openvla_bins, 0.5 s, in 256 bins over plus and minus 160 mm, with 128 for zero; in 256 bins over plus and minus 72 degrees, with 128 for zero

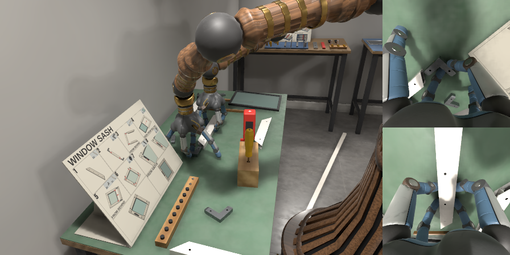R 98 -7 1381, 7 87 48, -44 -40 80, 51, tips 0 -35 177, 35 3 177, 3 35 178, -35 -2 177. L -4 100 1185, 9 89 45, -32 46 -83, 13, tips 0 16 178, 119 0 176, 0 -16 178, -116 0 177. Base. Camera 653, -6 -89 -46

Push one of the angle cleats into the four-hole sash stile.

128 128 128 128 128 128 47 128 128 127 128 128 128 128 128 128 128 128 128 133 122 139 128 128 128 0 128 128 128 128 128 128 128 128 128 128 128 128 128 128 128
